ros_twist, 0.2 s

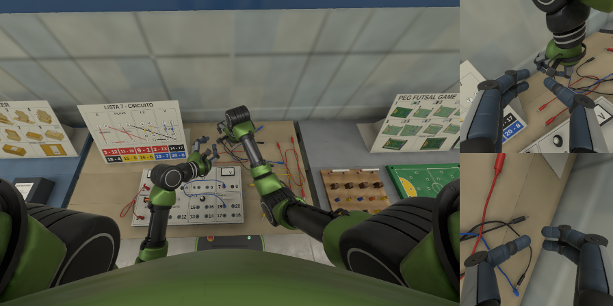R 591 33 93, 51 42 -75, 61 45 66, 15, tips 0 -17 129, 12 16 131, -12 16 131. L 459 82 217, 92 -23 -33, -38 -78 -50, 23, tips 0 21 145, 12 -19 146, -12 -19 147. Base. Head 0 62. Camera 95 0 825, 47 0 -88, 0 -100 0

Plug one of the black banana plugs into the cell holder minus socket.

right_twist: {linear: {x: 0.008, y: 0.003, z: -0.048}, angular: {x: 0.32, y: 0.68, z: -1.43}}
right_gripper: {position: 0.016}
right_thumb: {thumb_x: 0.000, thumb_y: 0.000, thumb_z: 0.000}
right_index: {index_x: 0.000, index_y: 0.000, index_z: 0.000}
right_middle: {middle_x: 0.000, middle_y: 0.000, middle_z: 0.000}
left_twist: {linear: {x: 0.000, y: 0.000, z: 0.000}, angular: {x: 0.00, y: 0.00, z: 0.00}}
left_gripper: {position: 0.023}
left_thumb: {thumb_x: 0.000, thumb_y: 0.000, thumb_z: 0.000}
left_index: {index_x: 0.000, index_y: 0.000, index_z: 0.000}
left_middle: {middle_x: 0.000, middle_y: 0.000, middle_z: 0.000}
cmd_vel: {linear: {x: 0.000, y: 0.000}, angular: {z: 0.00}}
head: {pan: 0.00, tilt: 0.00}
